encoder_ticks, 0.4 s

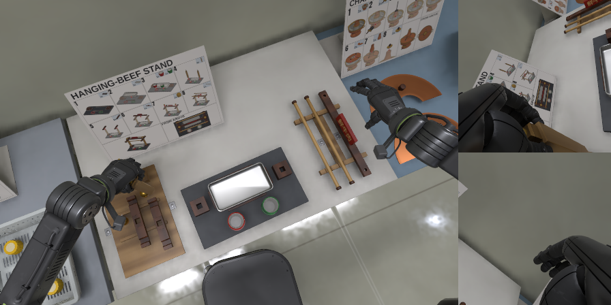R joints 80 87 -83 123 48 -43 50, 521 -340 372, 34 3 -94, 94 8 34, 81, tips 9 -12 102, 18 86 105, 3 84 105, -10 84 102, -23 83 89. L joints 48 63 -46 114 74 -67 0, 491 234 299, -3 5 -100, -74 67 5, 18, tips 12 -26 106, 19 -56 105, 3 -56 104, -10 -69 102, -23 -70 92. Torso joints 842. Base. Camera 295 45 1047, 27 -7 -96, -25 -97 0
2956,3033,1108,3446,2594,1564,2617,81,9,-12,102,18,86,105,3,84,105,-10,84,102,-23,83,89,2592,2768,1521,3349,2895,1285,2050,18,12,-26,106,19,-56,105,3,-56,104,-10,-69,102,-23,-70,92,842,0,0,2048

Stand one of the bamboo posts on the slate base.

2956,3033,1108,3446,2594,1564,2617,80,9,-11,103,18,86,105,4,84,105,-10,83,102,-23,83,88,2596,2692,1483,3375,2947,1255,1899,3,13,-57,94,18,-42,100,4,-42,97,-10,-68,102,-23,-69,92,842,0,0,2048
